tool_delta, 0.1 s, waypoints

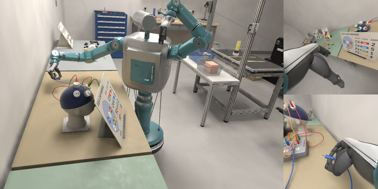R -586 698 1551, 54 79 -30, -44 -4 -90, 1, tips 18 34 106, 19 57 108, 7 45 63. L 151 280 1319, 0 100 0, 31 0 95, 96, tips 15 12 123, 21 -106 124, 4 -106 125. Base. Camera 793, 4 45 89, 100 -8 0

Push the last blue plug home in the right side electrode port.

R525502468502488492499t502506498i501493496m500500500 L500500500500500500500 B501500500
